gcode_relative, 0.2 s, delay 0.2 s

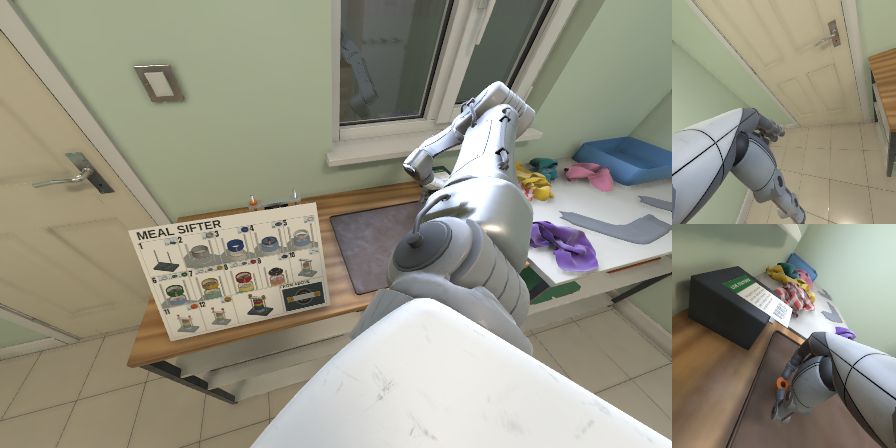R 248 -875 23, -2 -2 -100, -69 -72 3, 6, tips 17 34 122, 19 67 124, 7 47 76, -11 44 67. L 490 448 372, 0 0 -100, -100 0 0, 104, tips 9 10 133, 25 -112 135, 6 -113 135, -11 -113 131. Base. Head -51 45. Camera 104 -65 627, 44 -55 -71, -78 -62 0

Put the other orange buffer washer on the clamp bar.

T1 G91 G1 X0.6 Y0.5 Z8.5 A0.0 B0.0 C0.0 S0.0
